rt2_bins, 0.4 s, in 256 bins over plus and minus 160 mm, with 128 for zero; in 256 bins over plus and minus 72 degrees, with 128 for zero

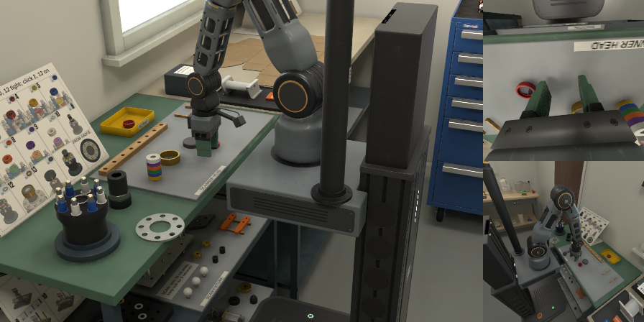R 345 -46 867, 0 1 -100, -13 99 1, 48. Base. Camera -353 1289 1626, 36 -80 -47, -92 -40 -3

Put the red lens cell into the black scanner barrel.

0 133 110 154 128 129 119 124 128 128 128
